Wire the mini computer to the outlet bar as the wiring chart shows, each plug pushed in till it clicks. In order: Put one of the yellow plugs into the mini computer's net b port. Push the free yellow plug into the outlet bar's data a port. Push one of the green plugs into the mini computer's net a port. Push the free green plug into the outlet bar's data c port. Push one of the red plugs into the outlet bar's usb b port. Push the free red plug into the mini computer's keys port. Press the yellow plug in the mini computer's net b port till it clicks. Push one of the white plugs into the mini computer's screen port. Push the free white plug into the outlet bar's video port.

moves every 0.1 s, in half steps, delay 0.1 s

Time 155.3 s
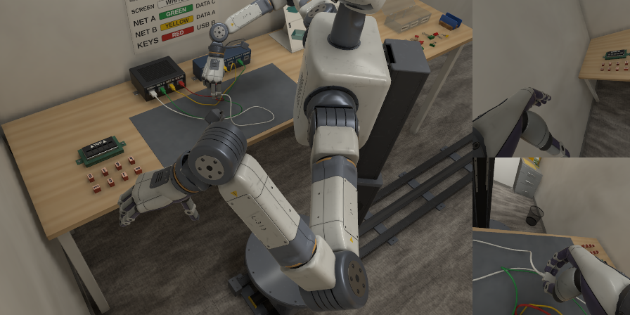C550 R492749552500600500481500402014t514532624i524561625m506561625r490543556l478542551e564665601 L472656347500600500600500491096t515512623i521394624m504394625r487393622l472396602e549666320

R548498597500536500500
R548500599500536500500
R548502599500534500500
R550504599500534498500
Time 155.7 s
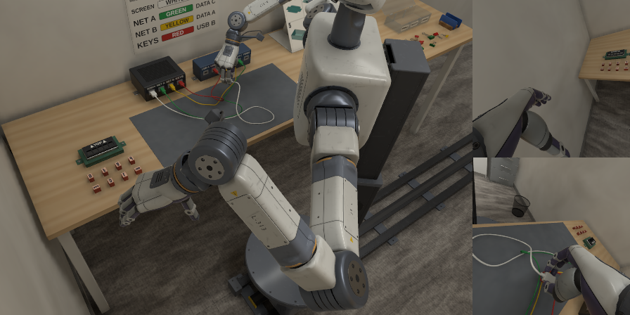C550 R502749572500600500455500410014t514532624i524561625m506561625r490543556l478542551e578654601 L472656347500600500600500491096t515512623i521394624m504394625r487393622l472396602e549666320

R546506599502536498500e548470493
R546508599502536500500
R542510599500536500500
R538516599500534500500
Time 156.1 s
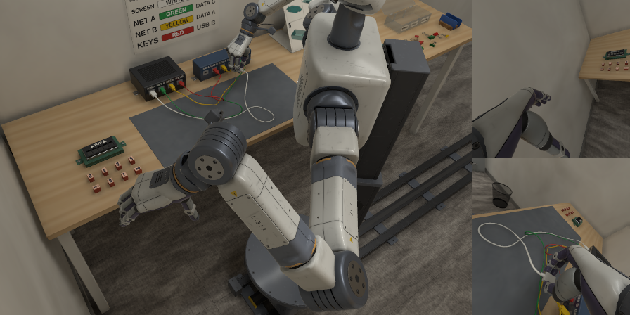C550 R512750593500600500434500425014t514532624i524561625m506561625r490543556l478542551e586649600 L472656347500600500600500491096t515512623i521394624m504394625r487393622l472396602e549666320

R526524588500532500500t504526490m499488495
R515530574502528500500
R503532554502518500500
R495526530
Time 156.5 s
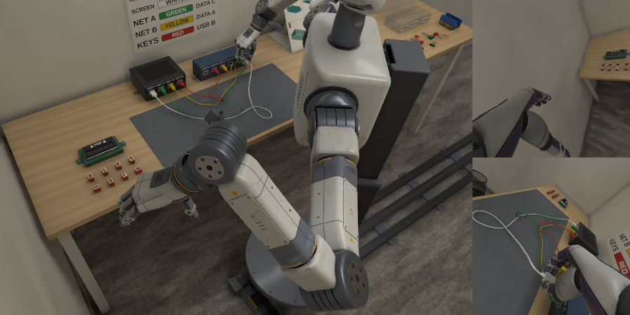C550 R517755611501600500419500442014t515532624i524561625m506561625r490543556l478542551e584651600 L472656347500600500600500491096t515512623i521394624m504394625r487393622l472396602e549666320

R496516514500502500500
hold
hold
R500498498
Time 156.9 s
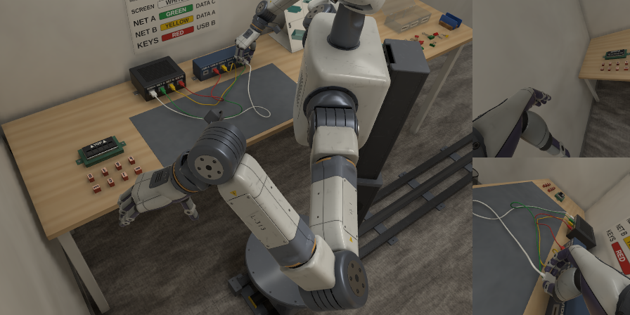C550 R516758614500600500418500443014t515532624i524561625m506561625r490543556l478542551e582653600 L472656347500600500600500491096t515512623i521394624m504394625r487393622l472396602e549666320

R502500502
R516508518500498502500
R529514537498496504500
R529520541
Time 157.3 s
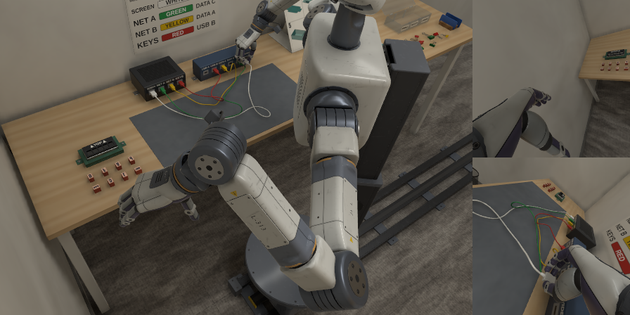C550 R519759616500600500418499442014t515532624i524561625m506561625r490543556l478542551e582654601 L472656347500600500600500491096t515512623i521394624m504394625r487393622l472396602e549666320

R519522534
R510518524
R502510516
R498504512
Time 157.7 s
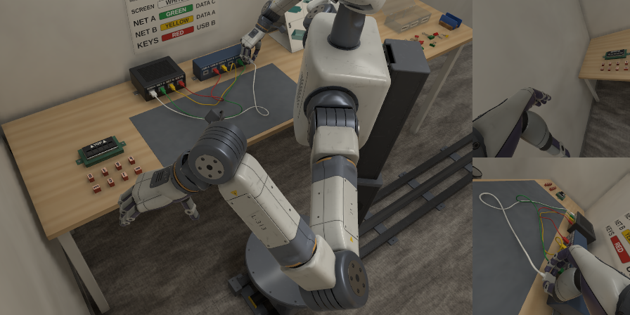C550 R522763623498600499419498442014t515532624i524561625m506561625r490543556l478542551e578657601 L472656348500600500600500491096t515512623i521394624m504394625r487393622l472396602e549666320

R496502508
R496502506
R496500506
R496500508
